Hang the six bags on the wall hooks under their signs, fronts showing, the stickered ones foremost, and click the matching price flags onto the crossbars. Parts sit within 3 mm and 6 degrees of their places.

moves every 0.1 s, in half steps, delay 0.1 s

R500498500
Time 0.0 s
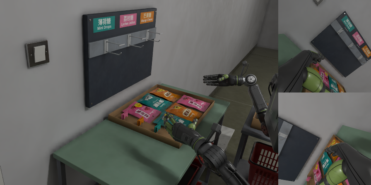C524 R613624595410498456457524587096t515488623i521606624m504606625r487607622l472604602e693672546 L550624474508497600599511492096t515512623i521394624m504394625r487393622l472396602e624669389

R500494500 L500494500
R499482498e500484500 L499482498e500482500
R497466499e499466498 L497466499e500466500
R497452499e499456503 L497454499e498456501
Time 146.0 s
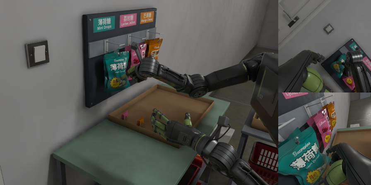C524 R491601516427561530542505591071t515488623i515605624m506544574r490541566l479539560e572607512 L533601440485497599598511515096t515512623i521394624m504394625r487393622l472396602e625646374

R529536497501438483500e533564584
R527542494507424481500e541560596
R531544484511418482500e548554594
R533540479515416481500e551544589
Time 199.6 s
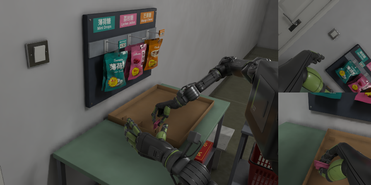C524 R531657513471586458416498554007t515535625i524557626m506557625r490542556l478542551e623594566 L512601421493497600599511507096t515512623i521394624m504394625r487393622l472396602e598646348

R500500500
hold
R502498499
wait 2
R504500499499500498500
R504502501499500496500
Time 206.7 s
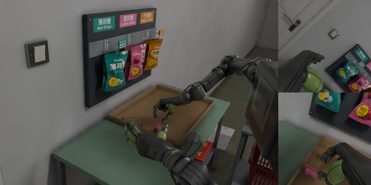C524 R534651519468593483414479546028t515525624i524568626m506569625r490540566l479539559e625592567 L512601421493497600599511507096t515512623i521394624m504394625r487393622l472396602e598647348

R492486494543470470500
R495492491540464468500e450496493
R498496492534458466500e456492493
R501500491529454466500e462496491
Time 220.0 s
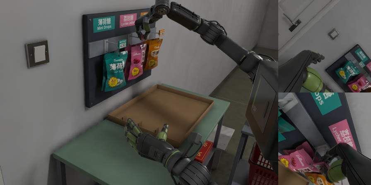C524 R506562561512590542416486553004t512536623i524554626m506556625r490543556l478542551e588550552 L512601421493497600599511507096t515512623i521394624m504394625r487393622l472396602e598646348

R500502500
R499496498
R499494498
hold
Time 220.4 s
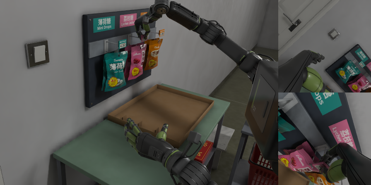C524 R506562561513590542416488553004t513535623i524554626m506556625r490543556l478542551e587550552 L512601421493497600599511507096t515512623i521394624m504394625r487393622l472396602e598646348

hold
R501498497500500500500
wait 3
Rt506537481i495481491m499481490
Rt501507498i499497499m500496499
Rt500498500i501502500m500501500
Rt501497500i501503500m501503500
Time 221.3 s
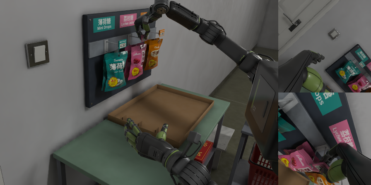C524 R505562561513590542416488553007t512533624i524555626m506557626r490543556l478542551e587550552 L512601421493497600599511507096t515512623i521394624m504394625r487393622l472396602e598646347

Rt501494499i500510499m500508499r500499501l500499501
Rt502494500i500510499m500509499r500500503
R504496499t502496501i500507500m500505500r500498506l501498504
R504496499t502500501i500502500r500499503l501499506
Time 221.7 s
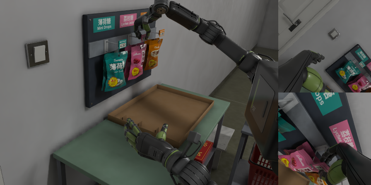C524 R505562561513590542416488553023t514527624i524565625m506565625r490542559l478540553e587550552 L512601421493497600599511507096t515512623i521394624m504394625r487393622l472396602e598646347

Rr500497504l501499505
Rr500498503l501499504
Rt500501500r500499503l500500502
Rr500500502l500500501
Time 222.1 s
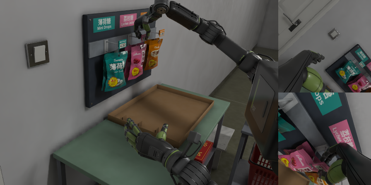C524 R505562561513590542416488553021t515529624i524565625m506565626r490540565l478539559e587550552 L512601421493497600599511507096t515512623i521394624m504394625r487393622l472396602e598646347

hold
Rr500501502
hold
R503496497
R503496497501498502500
hold
R504498499
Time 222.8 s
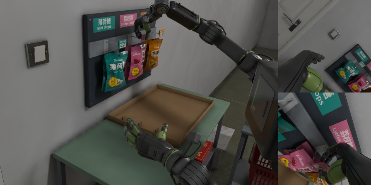C524 R506562561513590542416488552021t515529624i524565625m506565626r490540566l478539559e588550552 L512601421493497600599511507096t515512623i521394624m504394625r487393622l472396602e598646347

hold
Rt500499500i500501500m500501500
R501494497
R501488496t500497500i500503500m500503500
R500480494
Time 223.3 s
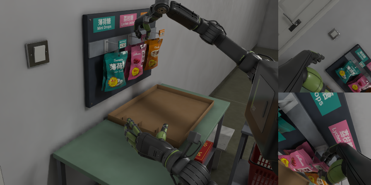C524 R505561561512590542416487552023t515528624i524566625m506566626r490541566l478539559e587550552 L512601421493497600599511507096t515512623i521394624m504394625r487393622l472396602e598646347

R501472491
R510466484
R519464475
R542470466
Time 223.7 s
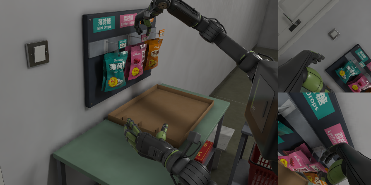C524 R506556559512590542416487552027t515526624i524568625m506568626r490541566l478539559e587548550 L512601421493497600599511507096t515512623i521394624m504394625r487393622l472396602e598646347

R562480456501500502500t500497500i500503500m500503500
R570490457497494509500t500495500i500505500m500505500
R568498464491486519500t500497500i500503500m500503500e561518542
R564504471489484526500t500489500i500511500m500511500
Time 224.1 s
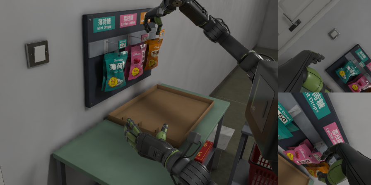C524 R520553549503591541414481548034t515522624i524572625m506572626r490541566l478539559e596549556 L512601421493497600599511507096t515512623i521394624m504394625r487393622l472396602e598646347

R561508475487484533500t500497500i500503500m500503500
R559512475493490538500t500487500i500513500m500513500
R557514476502500539500t500497500i500502500m500502499
R548512479505502536500t500487500i500513500m500513500
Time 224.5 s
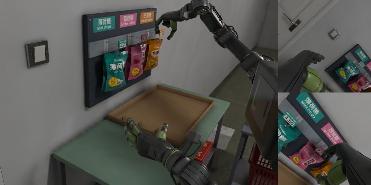C524 R532555544475589537419460543055t515512624i524582626m506582626r490541566l478539559e612557565 L512601421493497600599511507096t515512623i521394624m504394625r487393622l472396602e598646347

R537508484503500530500t500487500i500512500m500512500
R522504491502500518500t500489500m500511500
R509502495
hold
